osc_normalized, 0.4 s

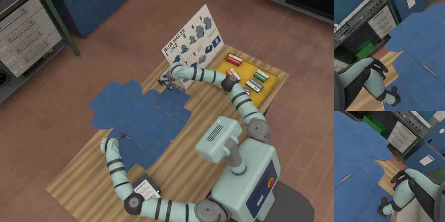R 736 -244 54, -11 16 -98, 99 -8 -13, 29, tips 13 11 91, 13 68 91, 6 36 62. L 753 205 55, -11 -15 -98, -99 -2 12, 29, tips 13 -11 91, 13 -67 92, 5 -37 63. Base. Camera 76 407 1423, 36 -34 -87, -80 -59 -10

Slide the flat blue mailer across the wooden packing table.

[0.075, 0.027, -0.019, 0.024, 0.001, -0.005, 0.28, 0.000, 0.000, 0.000, 0.000, 0.000, 0.000, 0.000, 0.000, 0.000, 0.064, 0.033, -0.027, -0.015, 0.004, -0.004, 0.27, 0.000, 0.000, 0.000, 0.000, 0.000, 0.000, 0.000, 0.000, 0.000, 0.000, 0.000, 0.000]
